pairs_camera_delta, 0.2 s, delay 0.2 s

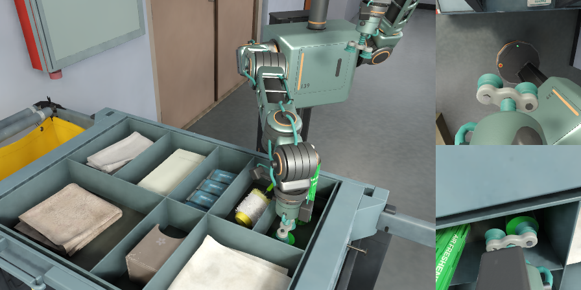R 146 190 823, 0 84 55, -45 49 -75, 0. L 385 -252 1040, -13 83 54, -68 -47 56, 40. Camera 1665, 0 -84 -54

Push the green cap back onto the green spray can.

R: position x=+0 y=+5 z=+3 rotation rx=+0.1 ry=+0.2 rz=+0.0 | L: position x=+0 y=+0 z=+0 rotation rx=+0.0 ry=-0.1 rz=+0.0
